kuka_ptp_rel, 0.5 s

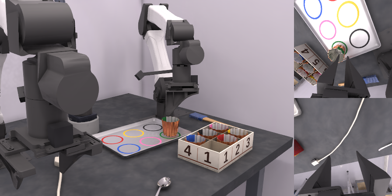R joints 2 26 72 83 91 0, 398 -293 121, -3 -1 -100, -3 100 -1, 75. L joints 20 -38 143 64 87 68, 175 205 69, 17 -12 -98, -72 67 -20, 22. Camera 878 -463 386, -74 61 -27, 64 77 0

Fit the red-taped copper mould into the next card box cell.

L: PTP_REL {A1 -5.58, A2 11.28, A3 -11.05, A4 0.86, A5 -0.78, A6 -5.11}
L: GRIP(11.8)
